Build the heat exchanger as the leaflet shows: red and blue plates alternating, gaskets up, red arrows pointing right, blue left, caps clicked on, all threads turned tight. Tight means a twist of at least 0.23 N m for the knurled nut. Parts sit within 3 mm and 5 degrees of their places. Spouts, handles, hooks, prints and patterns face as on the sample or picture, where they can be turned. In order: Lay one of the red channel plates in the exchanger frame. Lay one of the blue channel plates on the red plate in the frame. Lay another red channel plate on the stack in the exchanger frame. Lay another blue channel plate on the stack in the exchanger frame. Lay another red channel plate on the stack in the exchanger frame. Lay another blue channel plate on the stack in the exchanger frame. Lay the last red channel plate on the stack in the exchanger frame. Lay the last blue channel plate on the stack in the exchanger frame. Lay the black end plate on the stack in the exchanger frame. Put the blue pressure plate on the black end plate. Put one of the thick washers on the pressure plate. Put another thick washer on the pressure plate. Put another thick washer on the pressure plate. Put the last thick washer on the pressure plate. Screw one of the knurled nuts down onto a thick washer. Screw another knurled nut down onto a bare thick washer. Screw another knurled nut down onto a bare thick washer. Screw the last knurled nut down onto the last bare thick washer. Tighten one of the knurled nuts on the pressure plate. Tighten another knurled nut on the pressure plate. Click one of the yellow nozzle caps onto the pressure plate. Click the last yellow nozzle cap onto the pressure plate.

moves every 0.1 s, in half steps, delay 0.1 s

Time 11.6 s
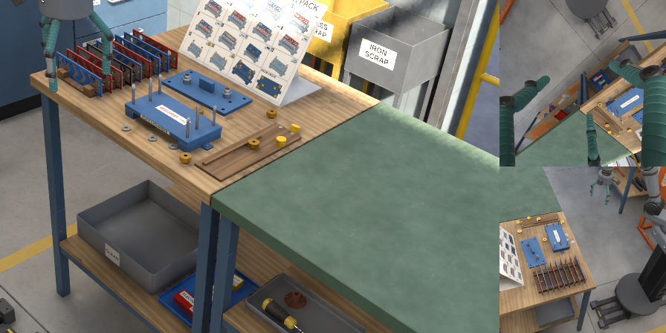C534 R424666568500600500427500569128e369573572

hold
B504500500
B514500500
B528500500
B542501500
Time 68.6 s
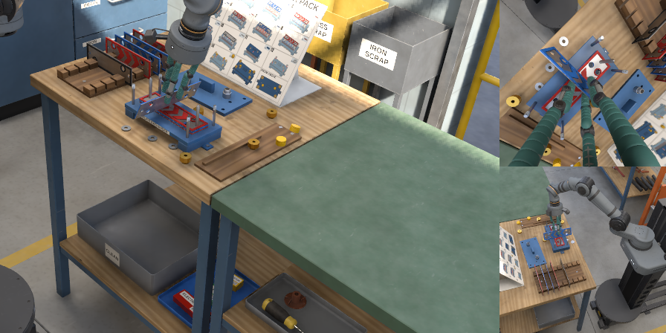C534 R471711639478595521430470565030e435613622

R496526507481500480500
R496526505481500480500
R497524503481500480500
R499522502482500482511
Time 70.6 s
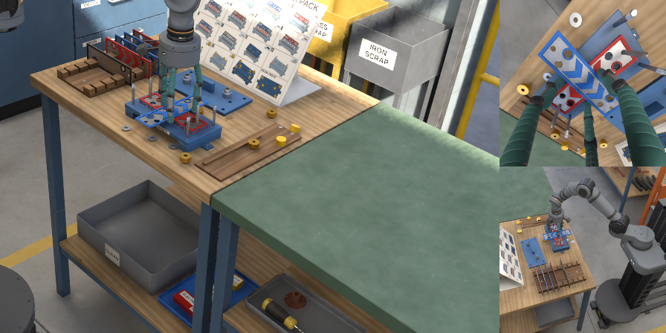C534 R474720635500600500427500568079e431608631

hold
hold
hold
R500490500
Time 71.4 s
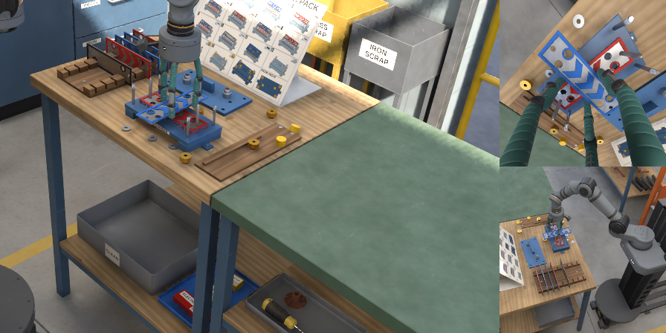C534 R475717635500600500424500565078e429606631

R500462506500434500500
R499470510500424500500
R499478510499422502500
R499480510499420502500
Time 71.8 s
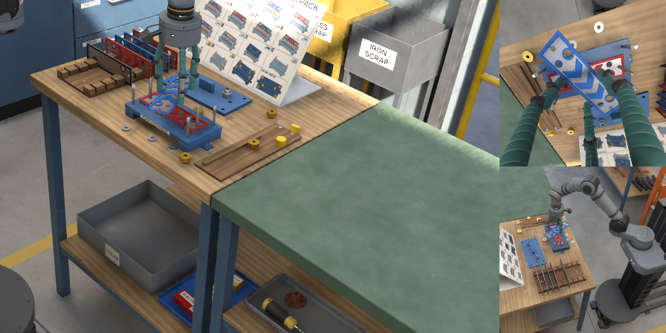C534 R474707637501600500402501520078e425601630

R499480510500420500500
R497484510500420500500
R498490508500424500500
R500496508500436500500
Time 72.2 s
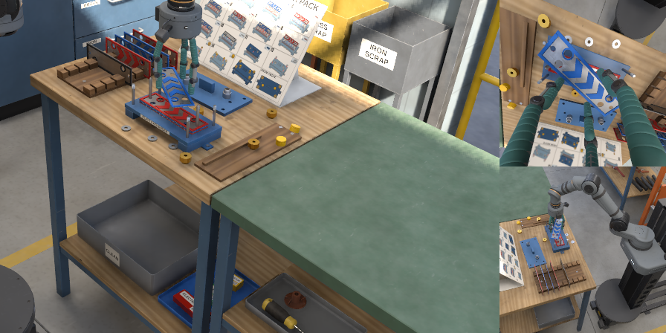C534 R474703639500600500408500460078e424600630

R500504506500450500500
R499508504500470500500
R500508500502486501500
hold
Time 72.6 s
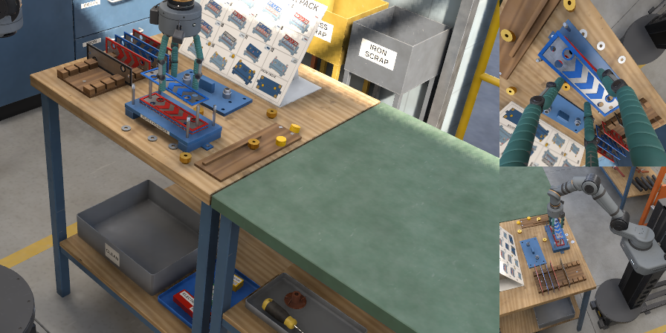C534 R474703640500600500430500429078e424600630

R500502500500498500500
hold
hold
hold
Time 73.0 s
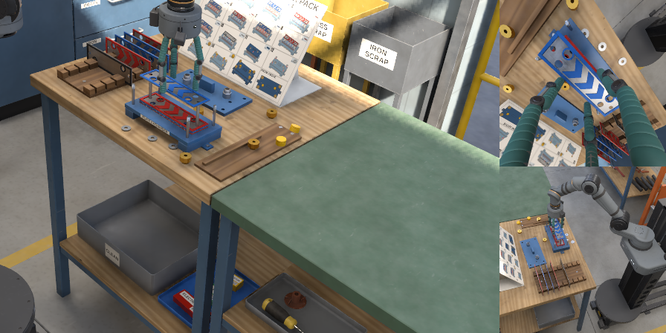C534 R474704640500600500432500427078e424600630

hold
R498502499
R498504499
R500510500
R500518500
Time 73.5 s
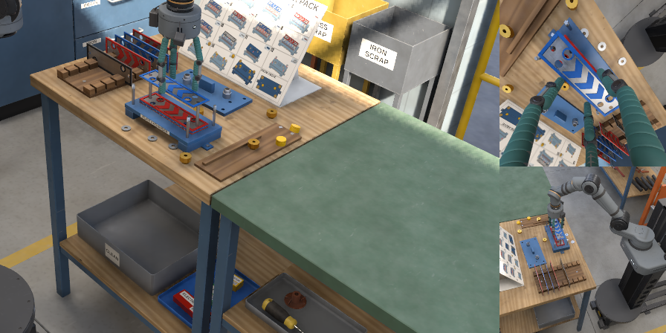C534 R473704640500600500432500427078e424600630

R499532502
R499544502
R498554501
R498554501
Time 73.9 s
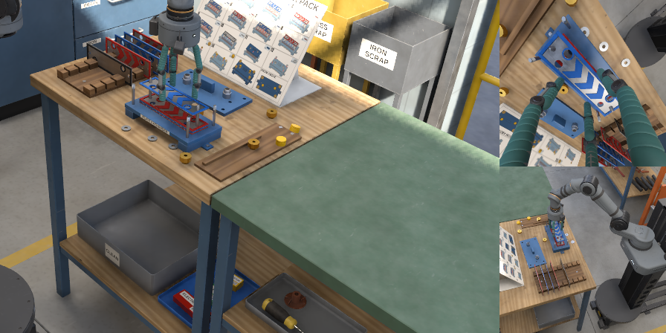C534 R474710640500600500432500427078e427603630

R498538501
R498520501501500502511
R498508501
hold
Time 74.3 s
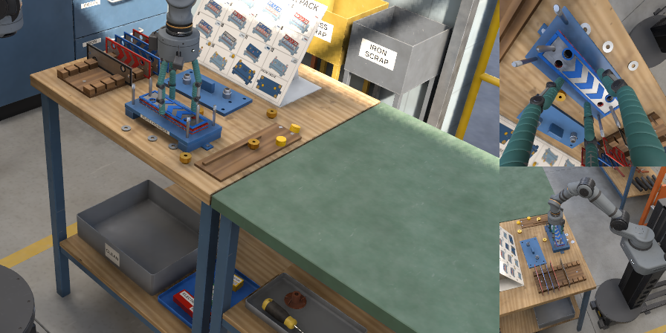C534 R474720640500600500432500427080e430608631

hold
hold
R500486500
R500472500
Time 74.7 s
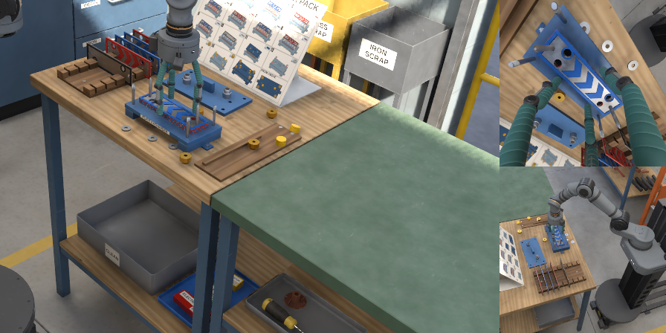C534 R473720640500600500432500427089e430608631

R500450500
R499432502
R491428516
R481438536498500499460
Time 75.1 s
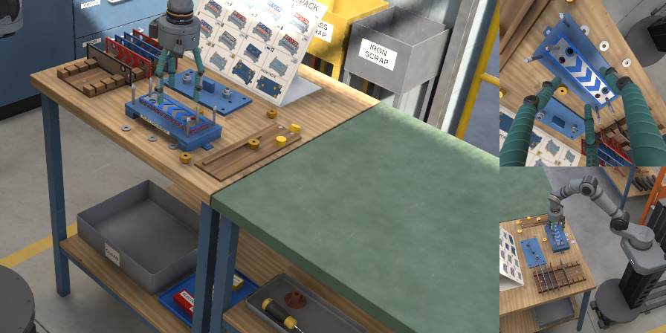C534 R473710641500600501432500427089e426603630

R466464565498500499460
R452488590499500502460
R443504606499500502460
R439512613500500500460
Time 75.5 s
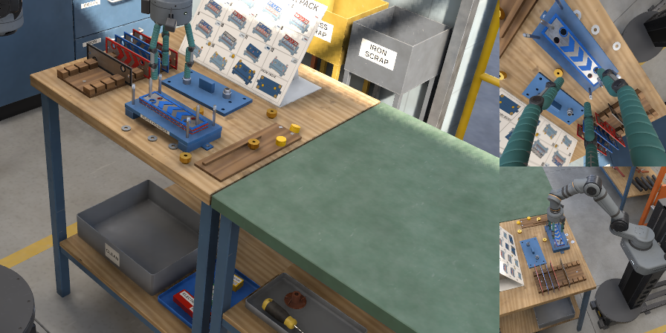C534 R466701654500600500432500427075e419597638

R436516616500500500460
R434516614
R436516614
R436516614
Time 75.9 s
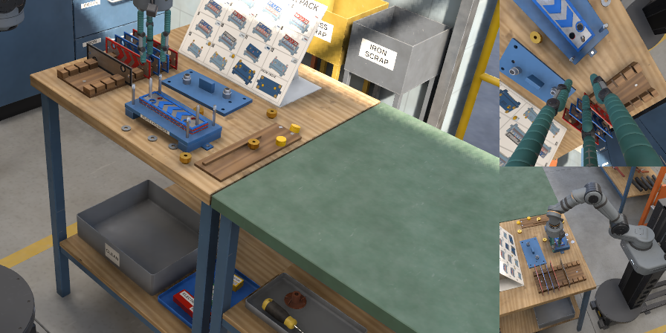C534 R452704679500600500432500427040e412596654

R437516613
R442520604
R454522584
R467524561
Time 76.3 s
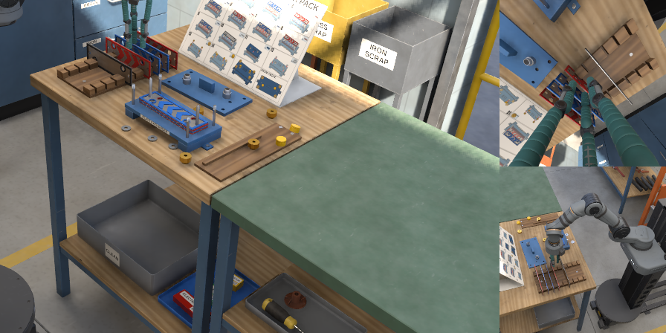C534 R439707700500600499432499427027e405599670

R481520534
R492514512
R499506502
hold
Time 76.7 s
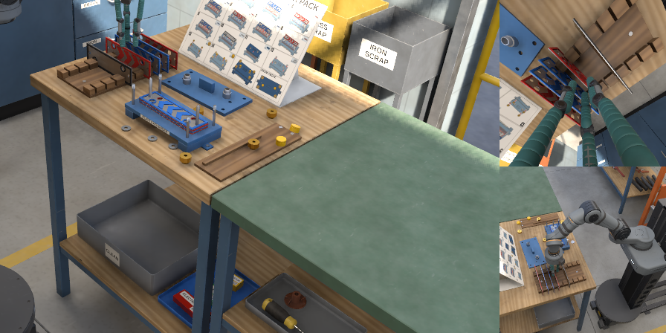C534 R433712712500600499432499427027e403602677

hold
hold
hold
R500506500
R500514500
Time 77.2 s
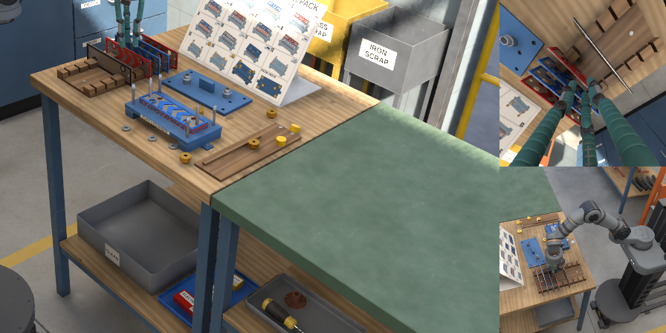C534 R433712712500600500432500427027e403602677

R499524502
R499530502
R498526499
R500518500
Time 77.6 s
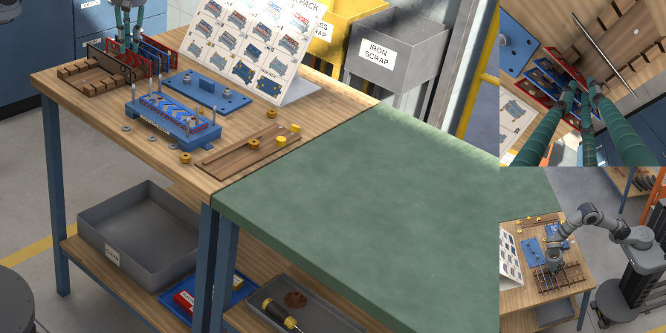C534 R433717712500600500432500427027e404605679

R500508500
hold
hold
R500500500500500500473
hold
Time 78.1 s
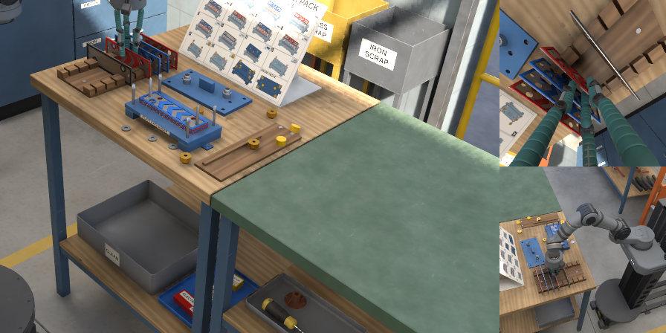C534 R433719712500600500432500427027e405606679

hold
hold
hold
hold
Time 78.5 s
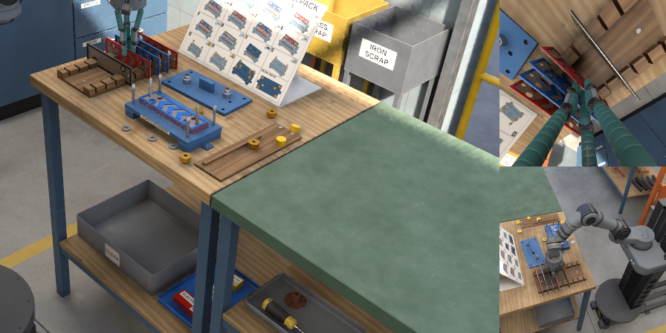C534 R433720712500600500432500427010e405606679

hold
hold
hold
hold
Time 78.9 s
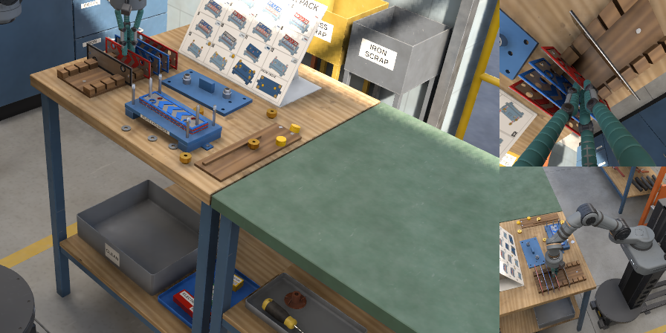C534 R433720712500600500432500427009e405606679

R500490500
R500476500
R500458500502504501500
R502440499502508501500
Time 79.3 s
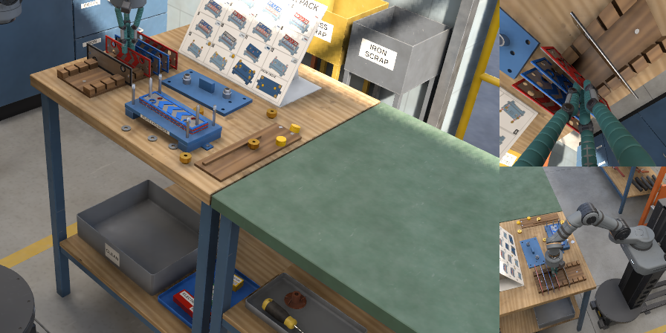C534 R433718712500600500432500427009e404605679

R505430489501518502500
R510430480503530505500
R521444458503542509500
R534458437505550512500
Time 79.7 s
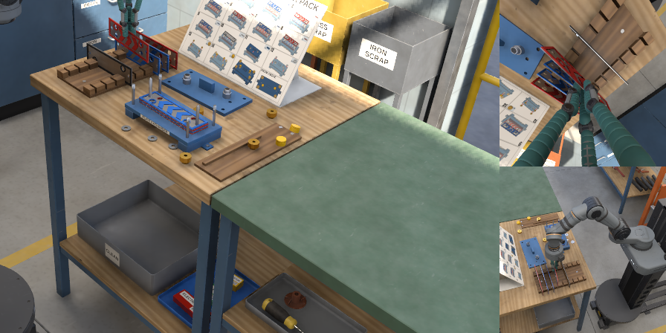C534 R434703710499600502422500437009e402598672

R544474415505556512500
R551486399503558511500
R553490393502558513500
R553490393502558515500
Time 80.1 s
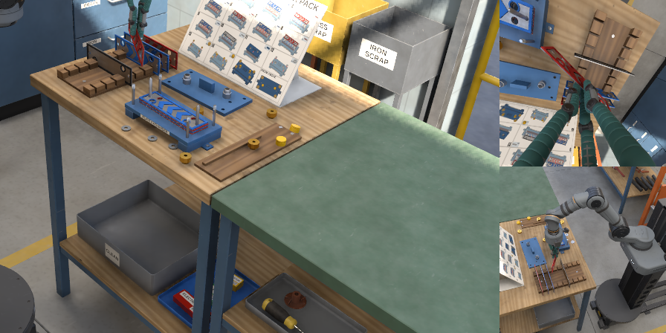C534 R443696692492599508404494474009e407594658

R555490393500558515500
R555492393500556515500
R553492393500556515500
R553492393497556516500
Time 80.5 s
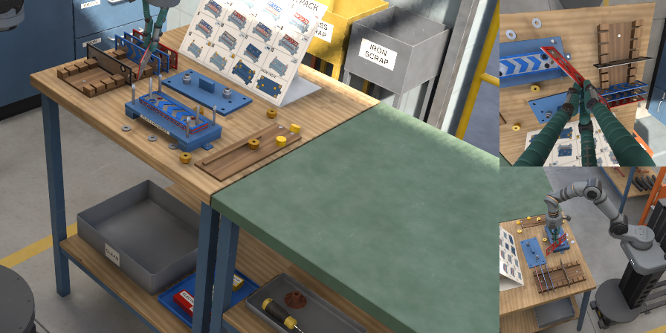C534 R455694669485598514403483517009e417596642

R552496397497554518500
R547504406497548516500
R537522426497538511500
R526540447496528507500
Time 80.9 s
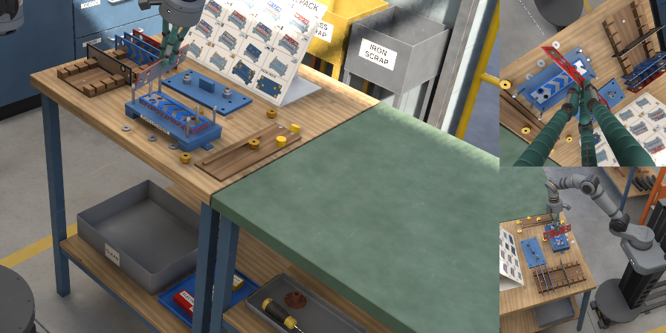C534 R465693649479596519418472550009e428603627

R514550473497516503500
R507550492499506502500
R501538498
R500522500
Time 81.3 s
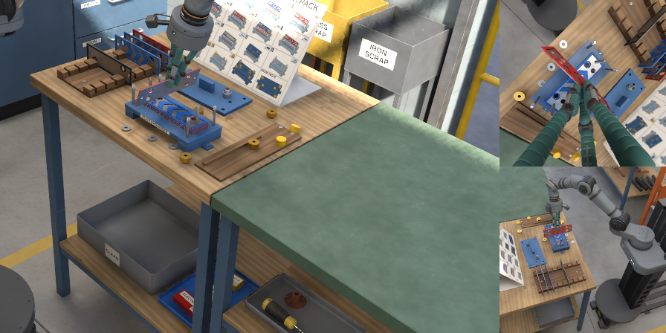C534 R471703639477595521431469565009e434611622

hold
hold
hold
R500500500
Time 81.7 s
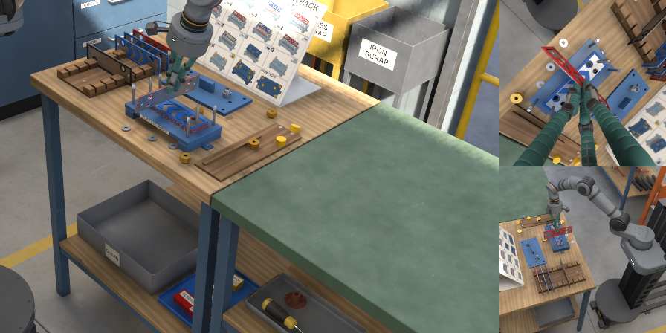C534 R471706639477595521431469565009e434612622

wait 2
R500508500
R500518500
R500518500
R498512499500500500521
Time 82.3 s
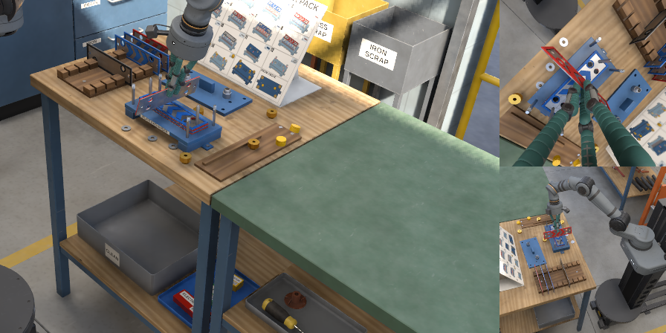C534 R471708639477595521430469565009e435613622

R498506499
hold
hold
hold
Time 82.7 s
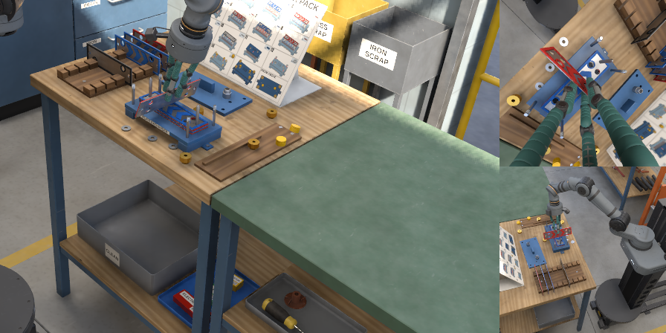C534 R471710639477595521430469565024e435614622

hold
R500502500499500498500
R499512502492500491500
R499522504484500485500
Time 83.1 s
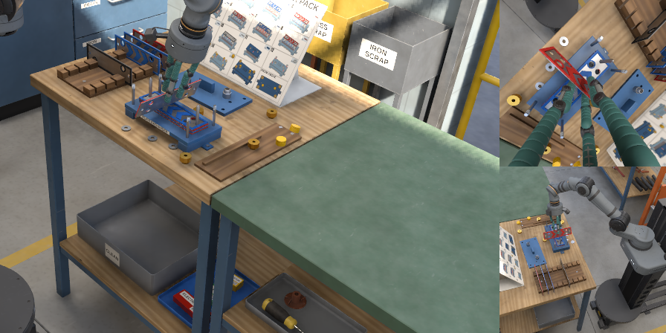C534 R471710639479596520430471565030e435613622

R496524505481500480500
R496524505481500480500
R497526503481500480500
R499524504480500482511
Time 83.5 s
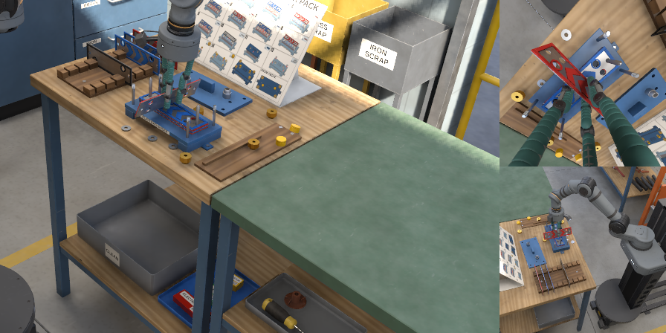C534 R470716639493600507427490568030e430607630

R502514501489500488500
R508504494497500497521
R513500485
R515502486500500500519
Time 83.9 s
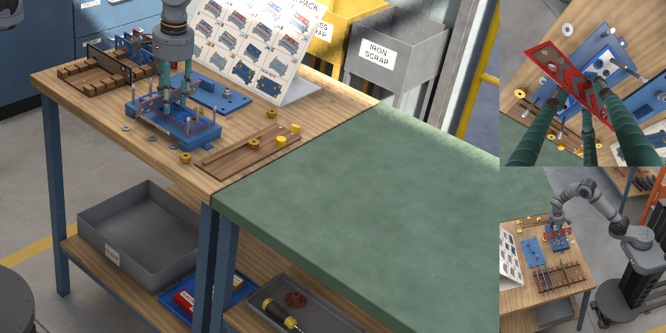C534 R471718639500600500427500569051e428605634

R512502489
R511502491500500500520
R512502489
R512502489500500500512
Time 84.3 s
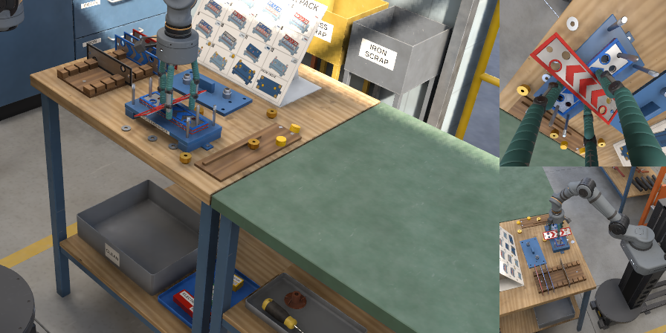C534 R473719636500600500427500569076e429607632

R506502493
hold
hold
R500500500498500499486
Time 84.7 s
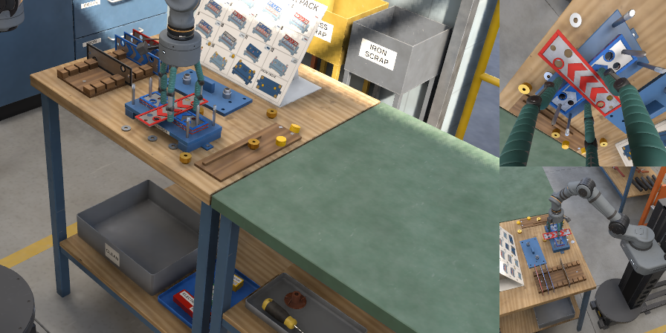C534 R475719635500600500427500569084e430608631

hold
hold
hold
hold
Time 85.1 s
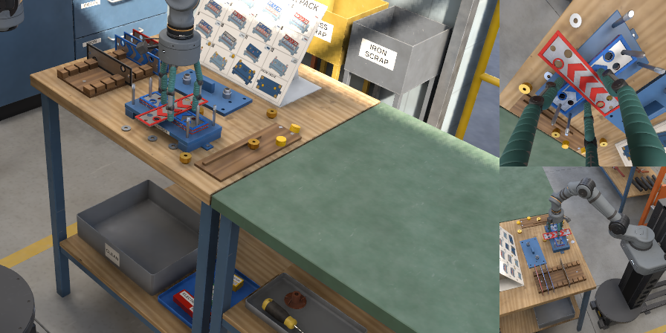C534 R474719635500600500427500568079e430608632

hold
hold
hold
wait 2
R502490501500498500500
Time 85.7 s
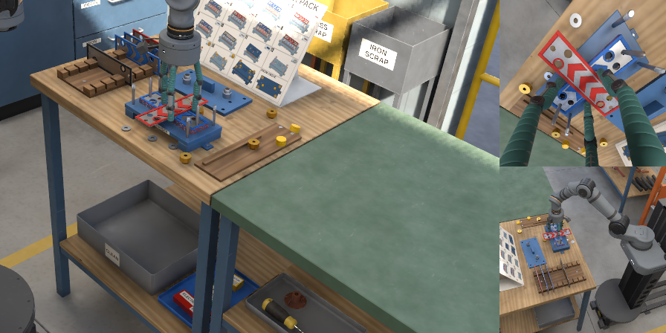C534 R475719635500600500427500569078e430608632

R502478501500494500500
R500464500500482500500
R499456502500466500500
R498456506500448500500
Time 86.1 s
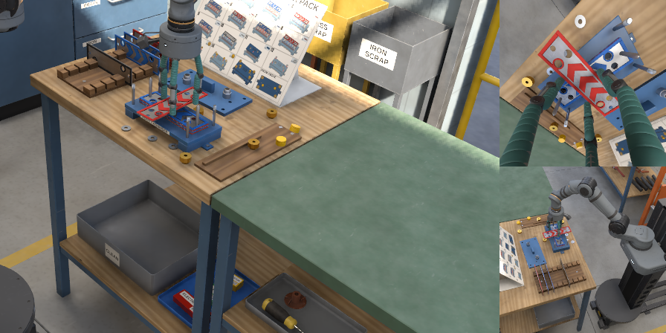C534 R475713635500600500420500561078e428605631

R498464508502434501500
R497472510501426502500
R499478510499422502500
R499482510500418500500
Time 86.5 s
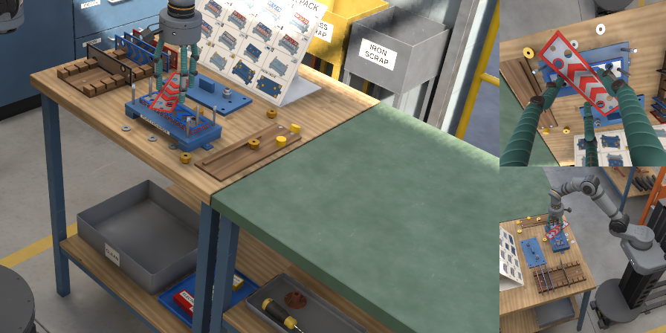C534 R474706637500600500401500514078e425601631

R498484512500418500500
R497486510500420500500
R499490510502424501500
R500498508502438501500
